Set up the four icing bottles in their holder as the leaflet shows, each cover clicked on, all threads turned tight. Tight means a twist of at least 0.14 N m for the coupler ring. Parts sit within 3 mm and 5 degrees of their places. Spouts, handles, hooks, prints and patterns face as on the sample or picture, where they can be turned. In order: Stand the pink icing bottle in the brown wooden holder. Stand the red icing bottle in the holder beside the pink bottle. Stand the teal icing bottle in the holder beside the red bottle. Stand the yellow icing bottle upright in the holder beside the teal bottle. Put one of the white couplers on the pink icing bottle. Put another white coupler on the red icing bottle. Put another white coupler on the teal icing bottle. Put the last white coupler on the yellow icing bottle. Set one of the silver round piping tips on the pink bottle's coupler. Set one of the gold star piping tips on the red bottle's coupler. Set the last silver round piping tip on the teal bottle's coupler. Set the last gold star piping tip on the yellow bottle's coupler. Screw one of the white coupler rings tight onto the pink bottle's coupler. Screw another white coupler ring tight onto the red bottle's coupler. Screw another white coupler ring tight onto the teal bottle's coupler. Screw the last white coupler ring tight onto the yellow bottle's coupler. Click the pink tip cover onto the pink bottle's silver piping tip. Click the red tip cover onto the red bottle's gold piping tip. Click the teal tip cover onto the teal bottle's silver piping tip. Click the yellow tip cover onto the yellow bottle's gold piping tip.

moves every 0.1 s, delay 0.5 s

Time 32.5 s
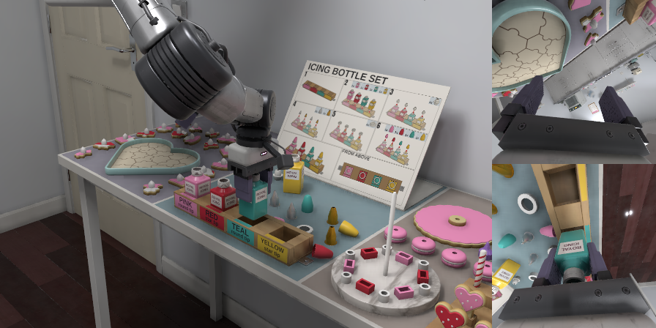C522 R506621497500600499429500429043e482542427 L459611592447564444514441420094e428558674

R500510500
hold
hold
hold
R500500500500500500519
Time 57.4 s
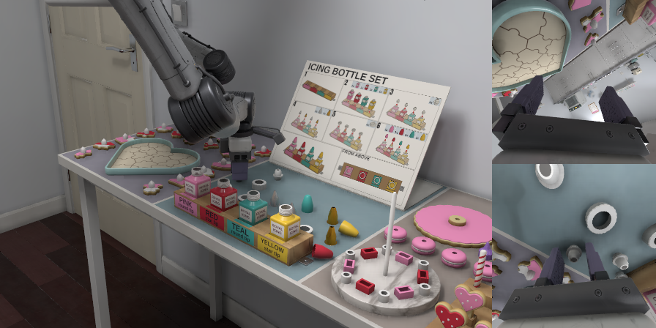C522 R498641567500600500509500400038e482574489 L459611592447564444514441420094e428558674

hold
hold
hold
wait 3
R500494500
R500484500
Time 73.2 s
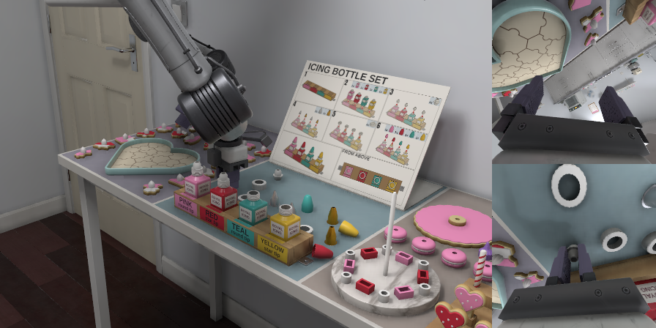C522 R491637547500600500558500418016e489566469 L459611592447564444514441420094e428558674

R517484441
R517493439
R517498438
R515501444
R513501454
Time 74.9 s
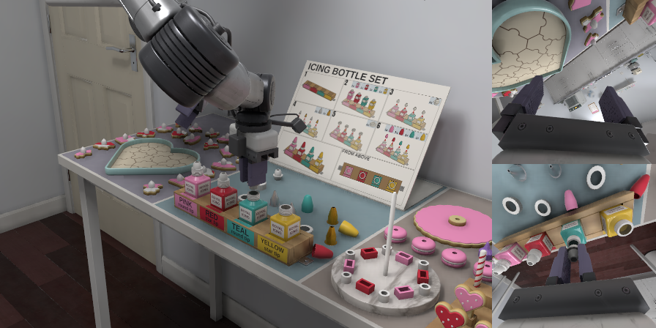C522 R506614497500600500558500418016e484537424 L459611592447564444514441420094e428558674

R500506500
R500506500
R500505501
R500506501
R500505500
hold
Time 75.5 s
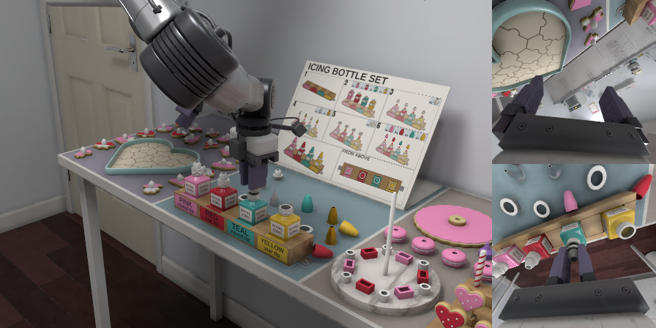C522 R506616497500600500558500418016e484538425 L459611592447564444514441420094e428558674

hold
R500500500500500500522
hold
hold
hold
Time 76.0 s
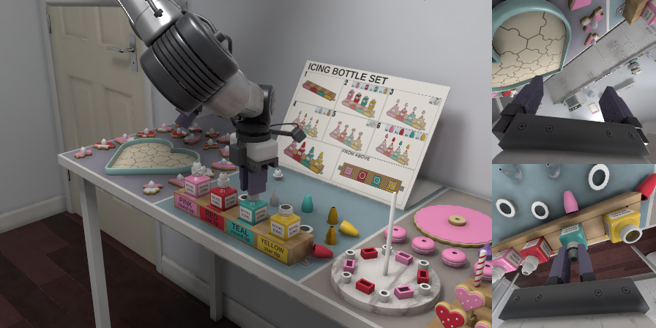C522 R506619497500600500558500418016e484539426 L459611592447564444514441420094e428558674

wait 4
R500499500
R500489502
R502479507
R507481525
R511492546
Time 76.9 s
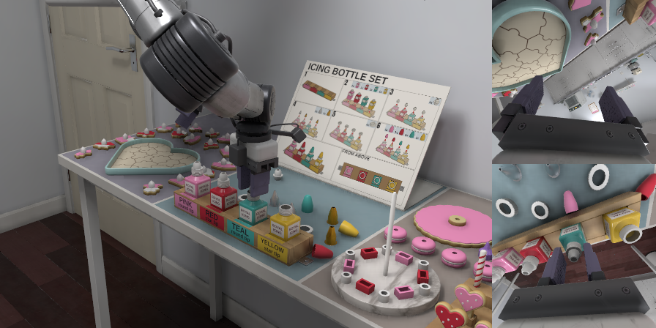C522 R506619497500600500558500418038e483539426 L459611592447564444514441420094e428558674

R514506560
R514516561e524529554
R513522559
R513524558
R514524559
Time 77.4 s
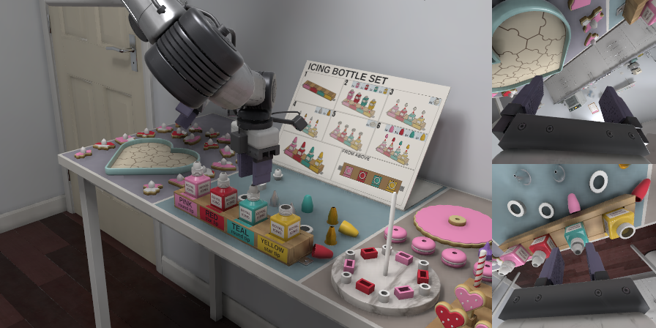C522 R508612504500600500558500418038e490541432 L459611592447564444514441420094e428558674

R514524559
R513525559
R513524557
R511521549e497510556
R509516537
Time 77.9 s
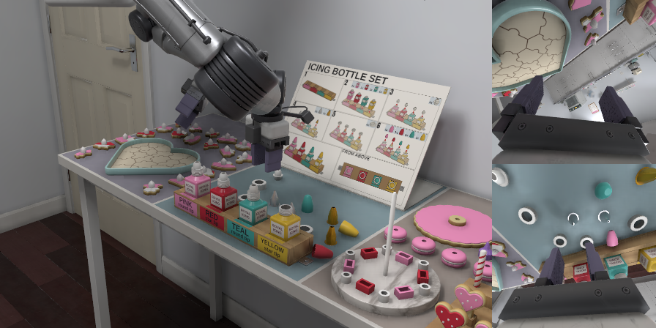C522 R515622537500600500558500418038e501554463 L459611592447564444514441420094e428558674

R505510521
R503504509
hold
R500500500
R500500500
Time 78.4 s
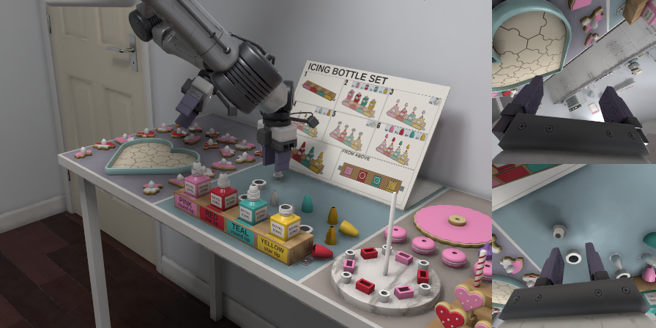C522 R521633564500600500558500418038e502559489 L459611593447564444514441420094e428558674

hold
hold
R501506500
R501511500
R500512500
R500509500
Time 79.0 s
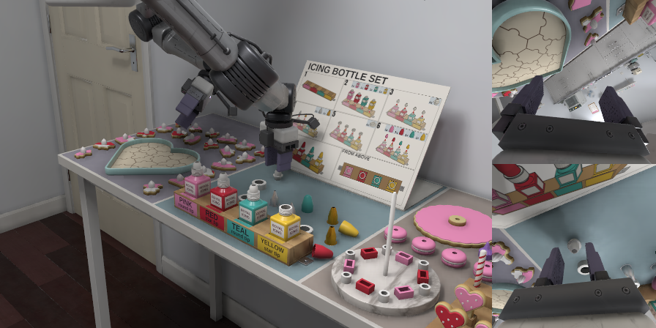C522 R522636570500600500558500418038e501559497 L459611592447564444514441420094e428558674

R500505500
hold
hold
R500500500500500500474
hold
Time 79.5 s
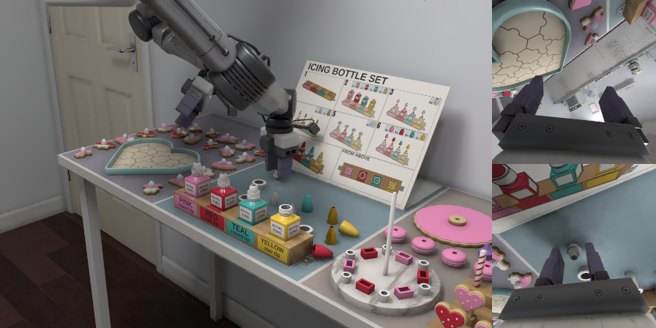C522 R523640570500600500558500418038e500560499 L459611592447564444514441420094e428558674

hold
hold
hold
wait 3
R500498500
R500489499500500500495
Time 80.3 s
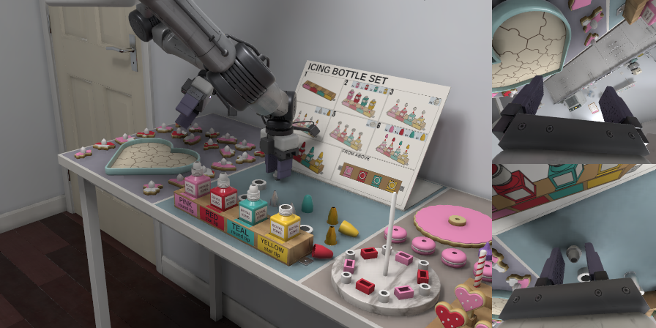C522 R523641570500600500558500418028e500561499 L459611592447564444514441420094e428558674

R500478497
R500466489
R500458478e512488465
R500461463e508488454
R500471452e504488447
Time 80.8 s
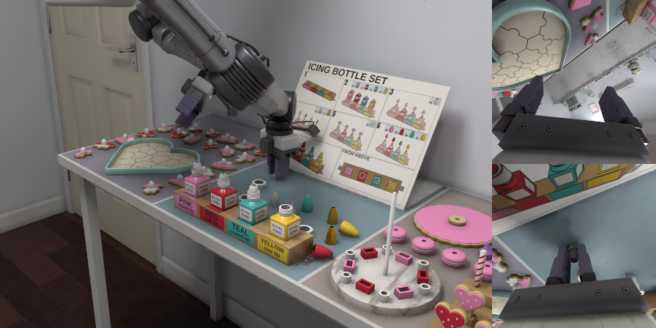C522 R523640570500600500558500418016e500560498 L459611592447564444514441420094e428558674

R499482444e499488444
R499490441e493488444
R499494440e489487445
R499496440e486486447
R499496440e484484449
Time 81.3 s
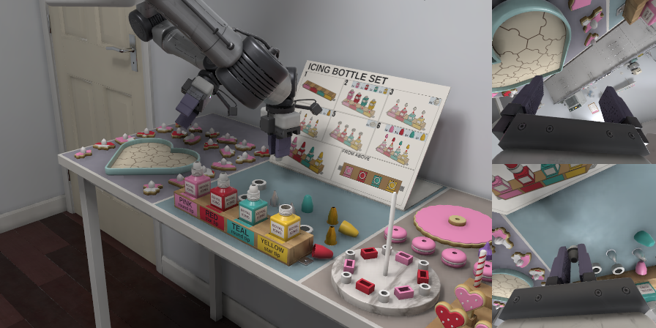C522 R523623561500600500558500418016e505555484 L459611592447564444514441420094e428558674

R499496441e481483452
R499497441
R499497441
R499496441
R500496444
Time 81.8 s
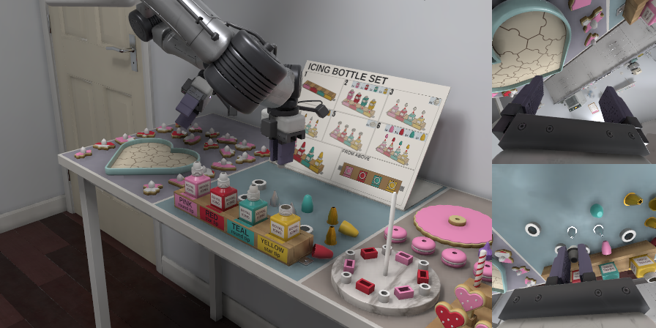C522 R522616527500600500558500418016e499546449 L459611592447564444514441420094e428558674

R499497453
R499498464
R500499479
R500500492
R500500499
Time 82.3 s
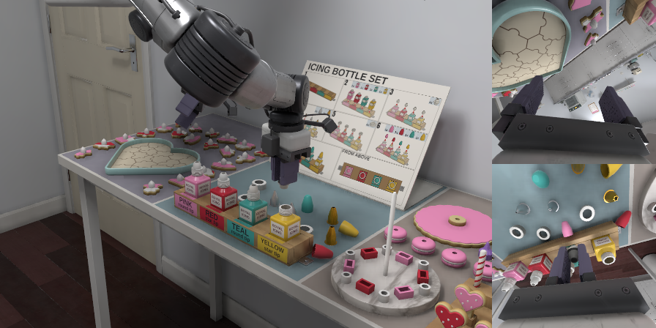C522 R522614495500600500558500418016e487535426 L459611592447564444514441420094e428558674

R500500500
hold
hold
hold
R500501500
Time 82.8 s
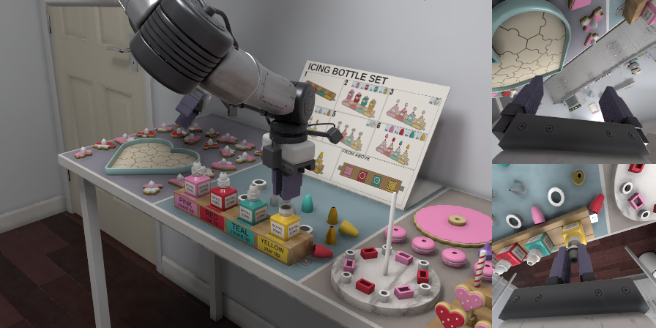C522 R521614482500600500558500418016e482531420 L459611592447564444514441420094e428558674

R501504500
R501506500
R501506500
R500505500
R500505500
R500506500
R500500500
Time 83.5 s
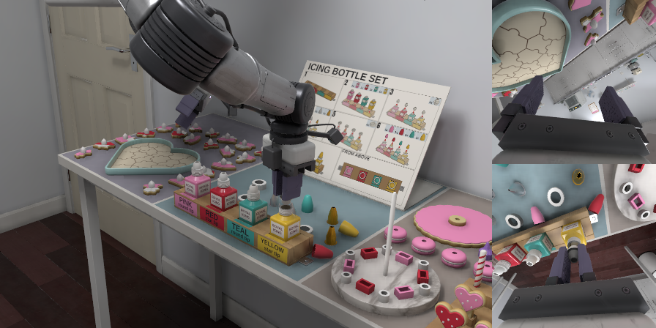C522 R522614482500600500558500418016e482532420 L459611592447564444514441420094e428558674

hold
hold
hold
hold
hold
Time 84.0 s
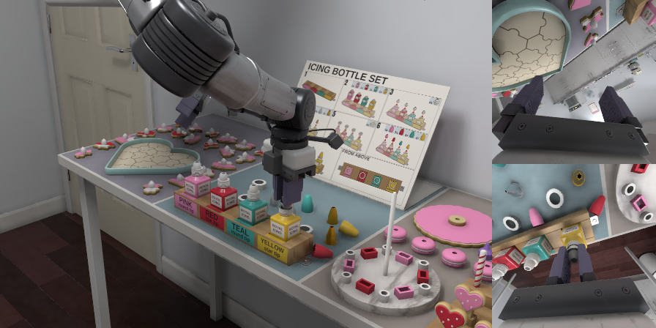C522 R522616482500600500558500418016e482533421 L459611592447564444514441420094e428558674

R500495499
R500491499
R500492499
hold
hold
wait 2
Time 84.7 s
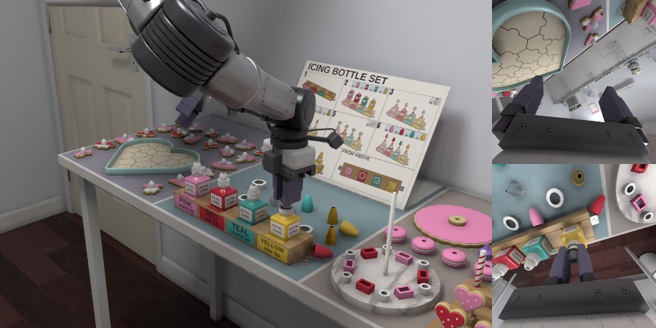C522 R522615482500600500558500418016e482532420 L459611592447564444514441420094e428558674

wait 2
R500501500499500501500
R499503500498500503500
R499504500497500504500
R499505500
R499506500
R499507500 L500500500
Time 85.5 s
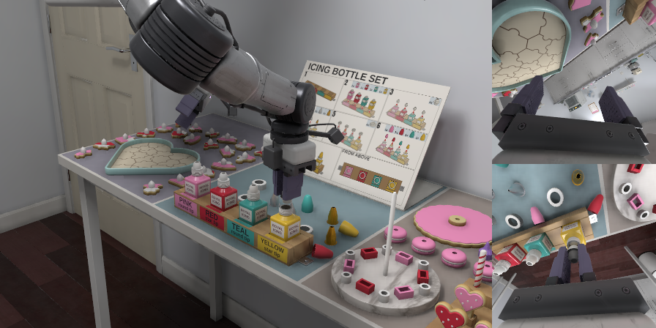C522 R522614481499600500558500418016e482531420 L459611592447564444514441420094e428558674

R500506500
R500506500
R500505500
hold
hold
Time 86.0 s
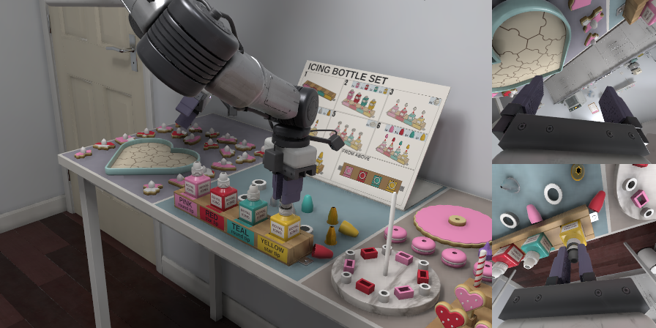C522 R521617481496600497558500418016e484533422 L459611592447564444514441420094e428558674

hold
R500500499500500500524
hold
hold
hold
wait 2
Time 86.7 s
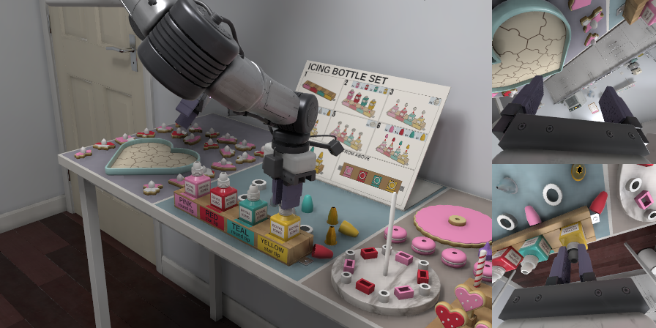C522 R521619481496600497558500418016e484534423 L459611592447564444514441420094e428558674

hold
hold
R500495501
R500485502
R500481511
R499487531
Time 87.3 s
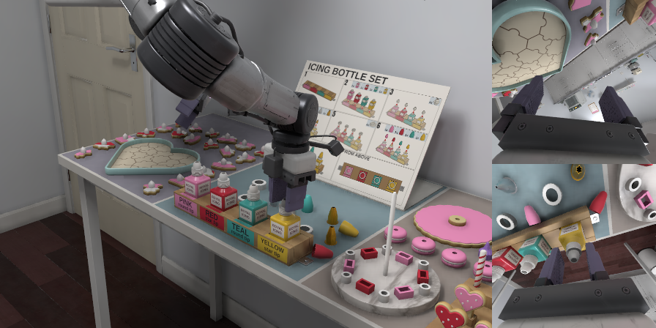C522 R521619481496600497558500418040e484534423 L459611592447564444514441420094e428558674

R498499548501500499500
R498513554
R497523553501500499500
R498527553501500498500
R498528552502500498500
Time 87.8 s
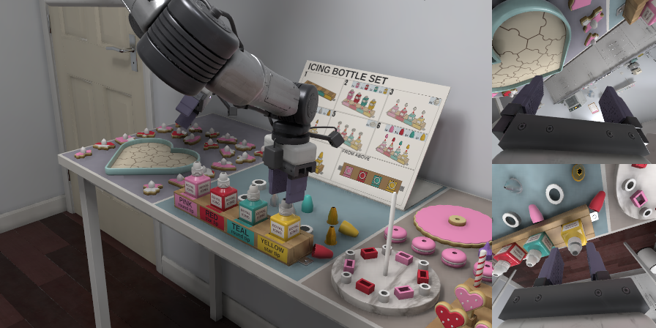C522 R521614483496600497558500418040e484532422 L459611592447564444514441420094e428558674

R497528551
R497525546501500499500
R499520539
R499514526501500499500
R500507513
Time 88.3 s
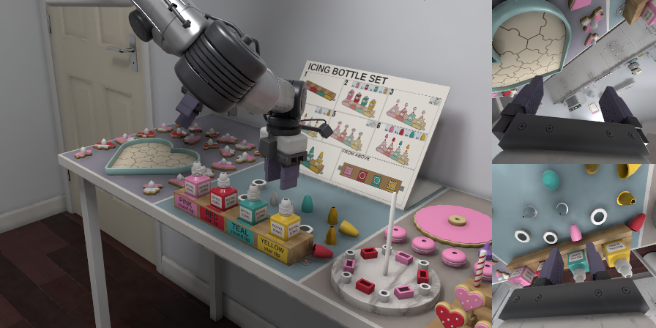C522 R520622513498600499558500418040e495547444 L459611592447564444514441420094e428558674

hold
R500500501
hold
hold
hold
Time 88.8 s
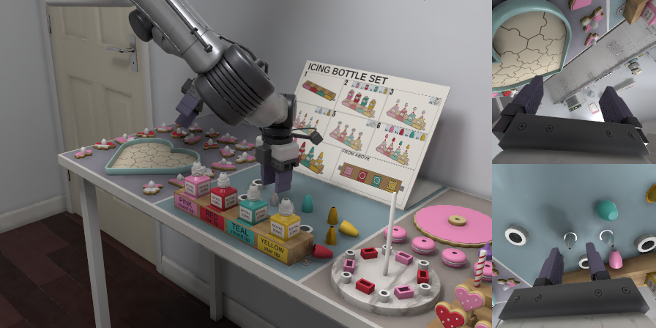C522 R519633533500600500558500418040e498556461 L459611592447564444514441420094e428558674

hold
R500506499
R499513499
R499519500
R500521500
R501517500
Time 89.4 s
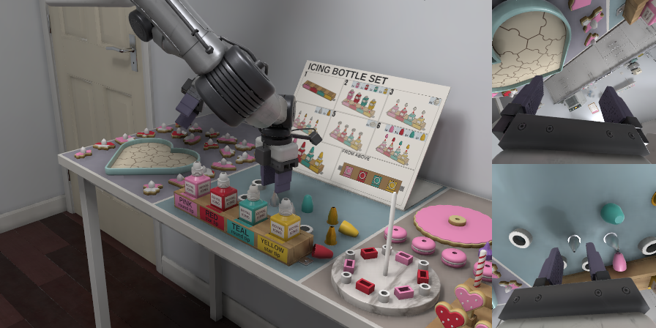C522 R519633533500600500558500418040e498556461 L459611592447564444514441420094e428558674

R500511500
R500505500
hold
hold
R500499500499500500476
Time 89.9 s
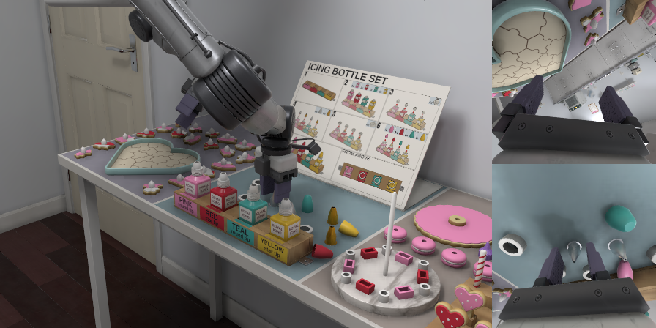C522 R519642533500600500558500418040e496559464 L459611592447564444514441420094e428558674

hold
R500500500
hold
hold
hold
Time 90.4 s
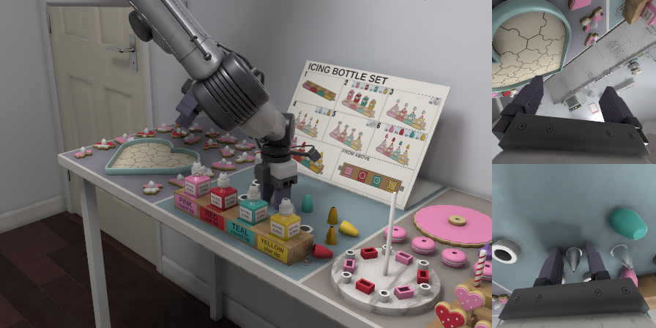C522 R519643533500600500558500418040e496559465 L459611592447564444514441420094e428558674

R500498500
R499488501
R498475503501500500496
R494460507e505490488
R488448510500500500500e506489489
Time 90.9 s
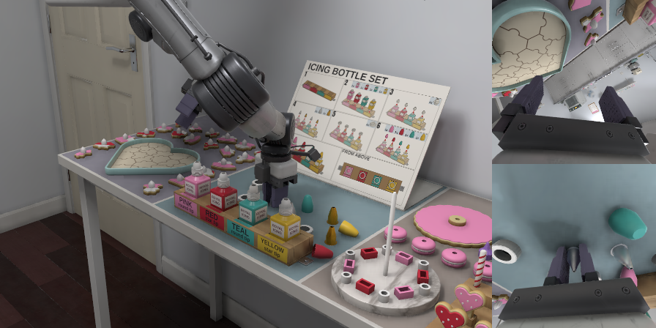C522 R519643533500600500558500418020e496559465 L459611592447564444514441420094e428558674

R478445509
R469449506
R456464498
R445479491
R439494485
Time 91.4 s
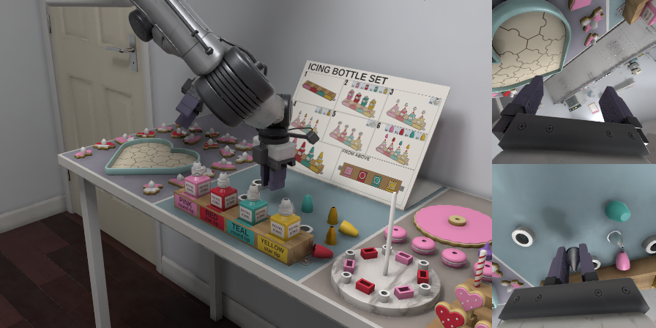C522 R517630535500600501558500418020e497556461 L459611592447564444514441420094e428558674

R440502483e473514483
R449505484
R462505488
R479503493
R491502497
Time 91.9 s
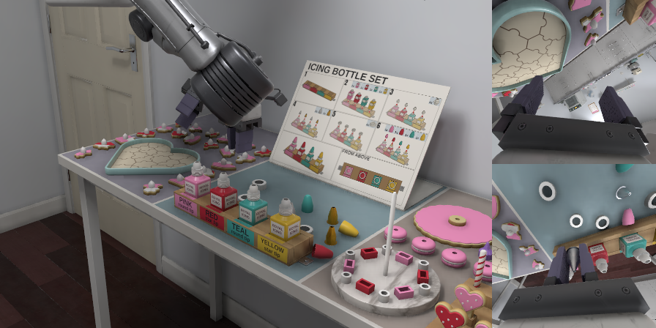C522 R492611534501600500558500418020e494554452 L459611592447564444514441420094e428558674

hold
R499500500
hold
hold
hold
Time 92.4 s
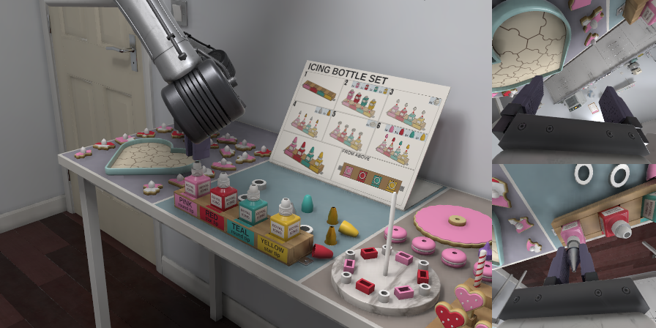C522 R475612528500600500558500418020e486558447 L459611592447564444514441420094e428558674

hold
hold
R501508501
R502515501
R501515501
R500510500
R500505500
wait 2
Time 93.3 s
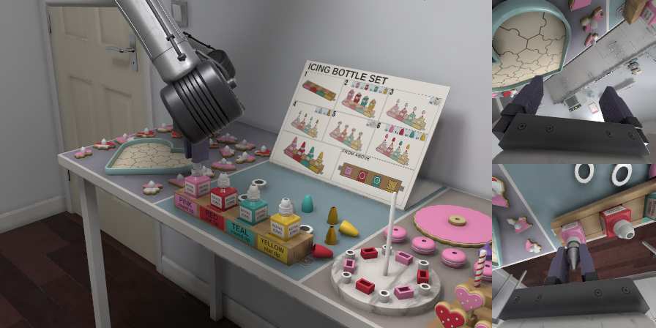C522 R475615528500600500558500418020e485559448 L459611592447564444514441420094e428558674

R500500500
hold
hold
hold
R500500500500500500520 L501500501
hold
L500500500
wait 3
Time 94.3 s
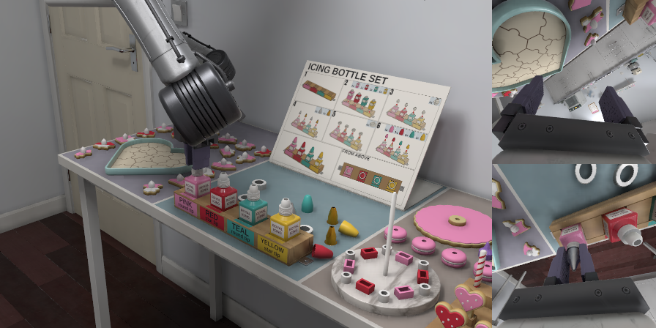C522 R475618528500600500558500418020e485559448 L459611592447564444514441420094e428558674

R500496500
R500486500
R506477498
R519471495500502500500
R534476492500503500500
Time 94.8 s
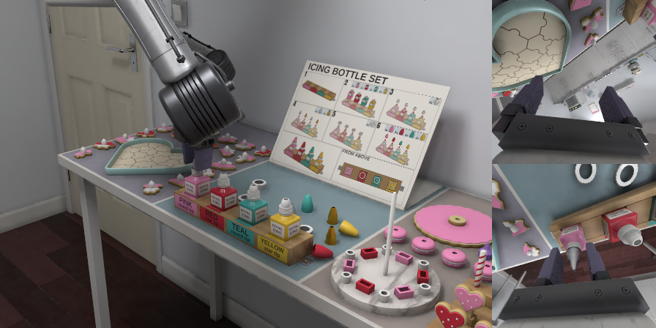C522 R475618528500600500558500418040e485559448 L459611592447564444514441420094e428558674

R548494490500504500500
R555511488500505500500
R557520487500506500500
R556524487500507500500
R555525488500507500500e505498504
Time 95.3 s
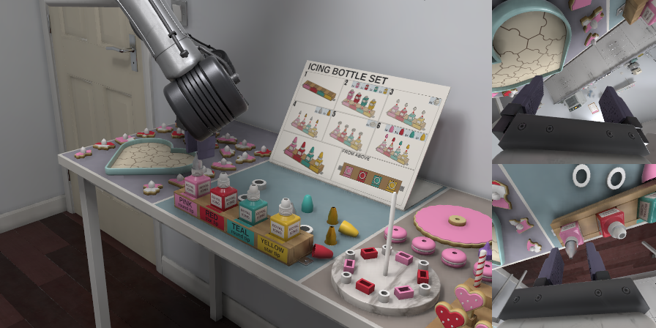C522 R478609528500600500557500418040e488556446 L459611593447564444514441420094e428558674

R555524489500506499500
R555524488500506499500
R555524488500506499500
R554525488500506500500
R551523489500505500500
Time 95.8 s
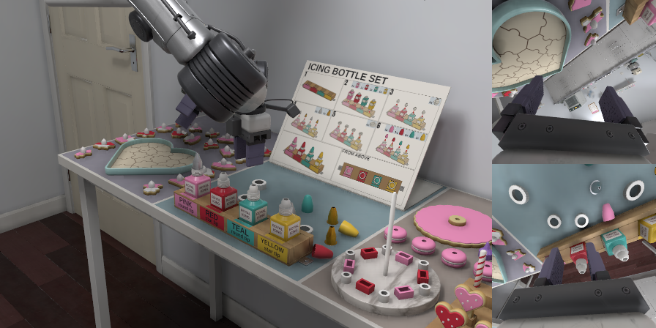C522 R509615521500600500547500412040e494548444 L459611592447564444514441420094e428558674

R542518491500503499500
R529513494500502499500
R515508497
R506503499
hold
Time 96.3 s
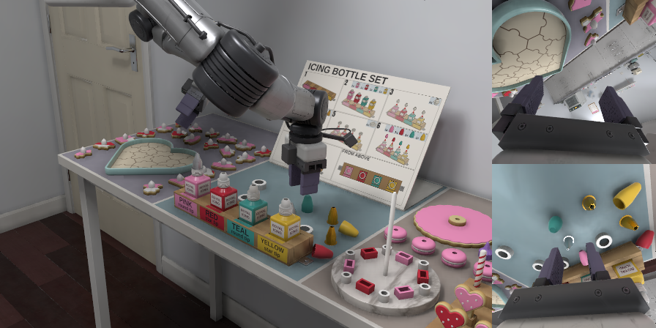C522 R539629514500600500537500407040e500548453 L459611592447564444514441420094e428558674

hold
hold
hold
hold
R500506500
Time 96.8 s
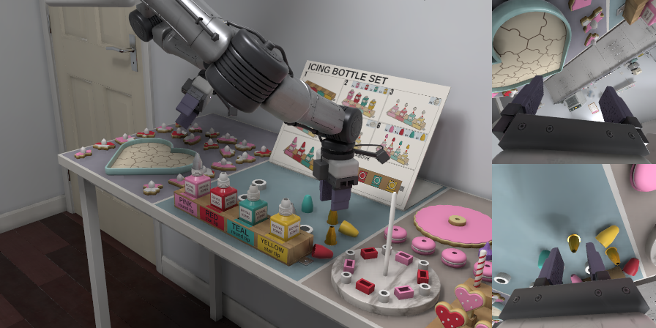C522 R550633512500600500534500406040e502549457 L459611592447564444514441420094e428558674

R500513500
R499519501
R500521501
R500517500
R500511500
hold
R500501500
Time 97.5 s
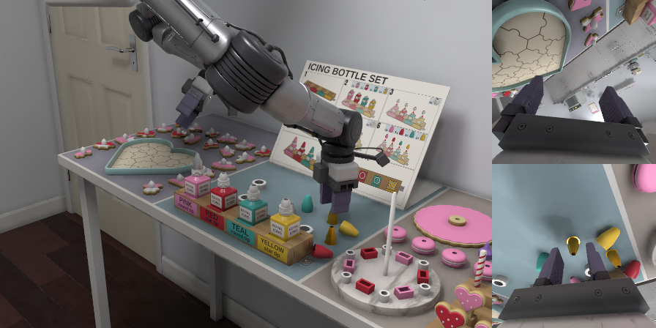C522 R550637512500600500535500406040e502551460 L459611592447564444514441420094e428558674

hold
hold
R500500500500500500476
hold
hold
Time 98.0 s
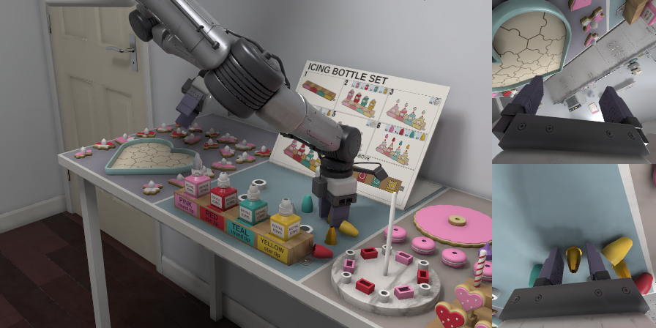C522 R550643512500600500534500406040e501553463 L459611592447564444514441420094e428558674

R500500500
hold
hold
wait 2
R499494500500500500495
R497483501
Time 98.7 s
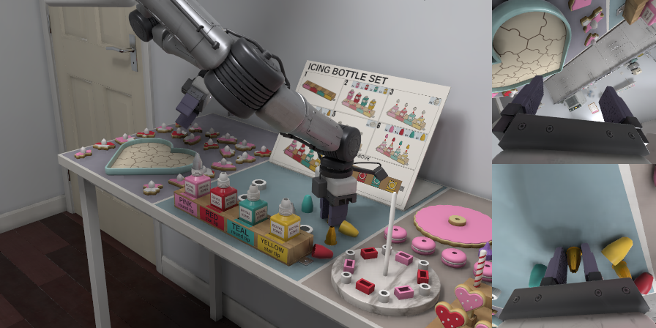C522 R550643512500600500534500406021e501553463 L459611592447564444514441420094e428558674

R493469502
R486456505e499486474
R478449506
R471448506
R462455505
R451467503
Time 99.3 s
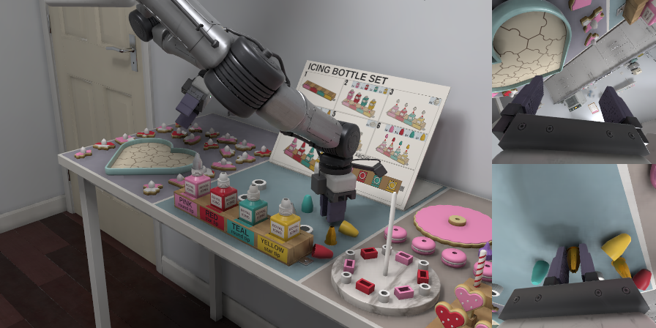C522 R549640512501600500534500406020e502552461 L459611593447564444514441420094e428558674

R442481500
R439493498
R438500497
R437504496
R444506495
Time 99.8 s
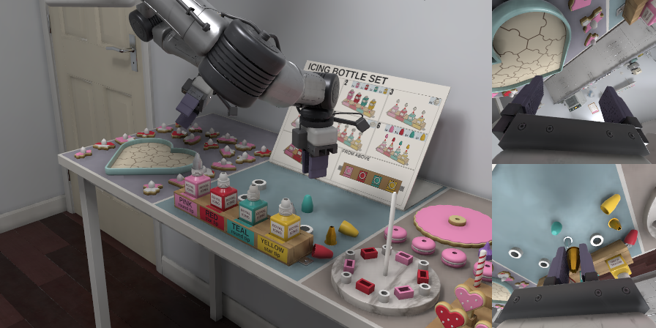C522 R534613515501600500535500406020e499543443 L459611592447564444514441420094e428558674

R455506496
R470503498
R485502499
R495501500
hold
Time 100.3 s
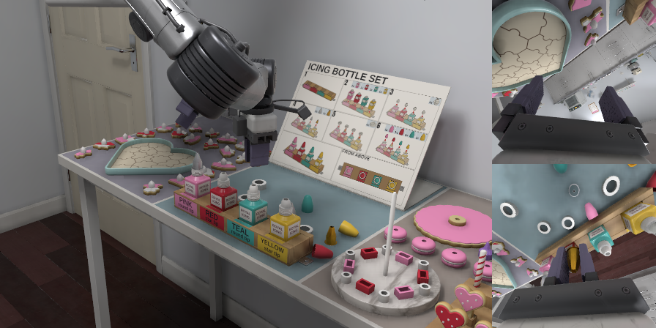C522 R501611514501600500535500406020e487546434 L459611592447564444514441420094e428558674

hold
hold
hold
hold
hold
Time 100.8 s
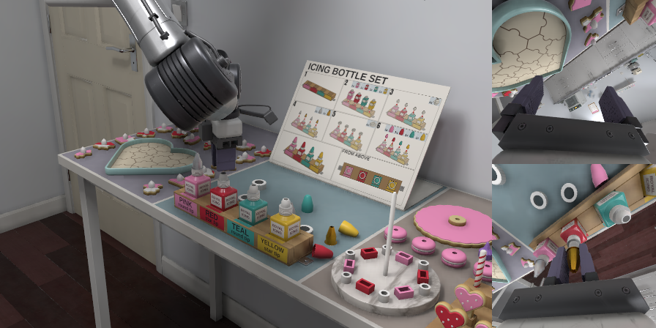C522 R490612513500600500534500406020e483548433 L459611592447564444514441420094e428558674

hold
R500508500
R500515500e495507503
R500515500e494507503
R500510500
hold
R500502500
hold
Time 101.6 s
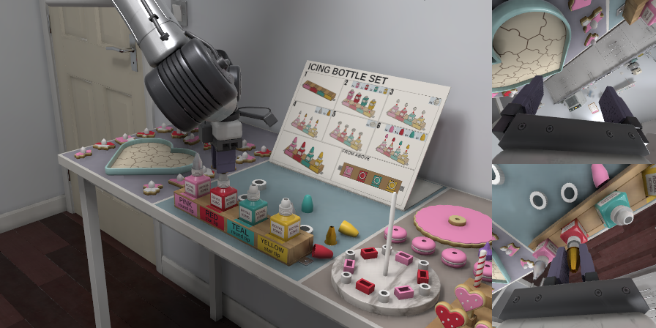C522 R490615513500600500535500406020e482550434 L459611592447564444514441420094e428558674

hold
R500500500500500500520
hold
hold
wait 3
R500498499
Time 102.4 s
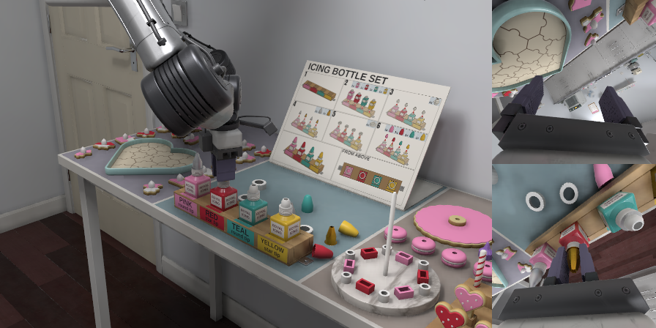C522 R490618513500600500535500406020e481551434 L459611592447564444514441420094e428558674

R500488499
R503480500
R519486503
R535500505
R546516507
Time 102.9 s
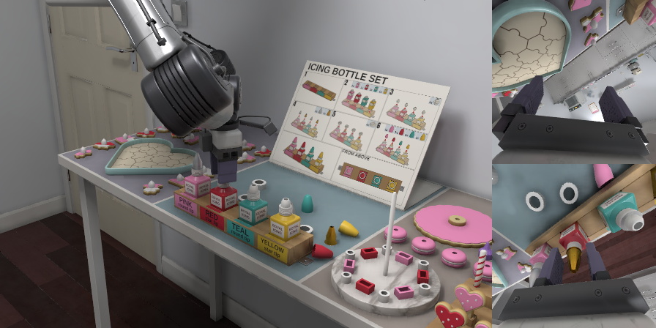C522 R490618513500600500535500406040e481550434 L459611592447564444514441420094e428558674

R549528507
R550535507
R547535506
R540530505
R530522503
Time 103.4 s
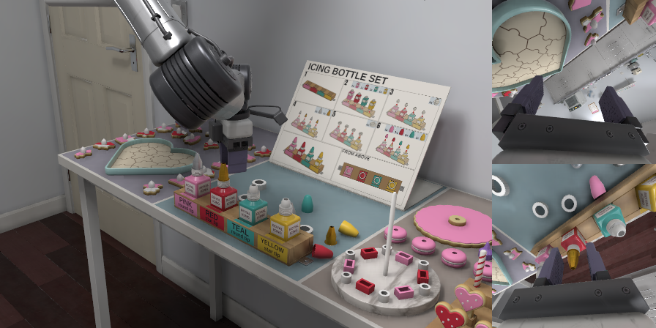C522 R500614514500600500535500406040e488548437 L459611592447564444514441420094e428558674

R518513502
R508505501
hold
hold
hold
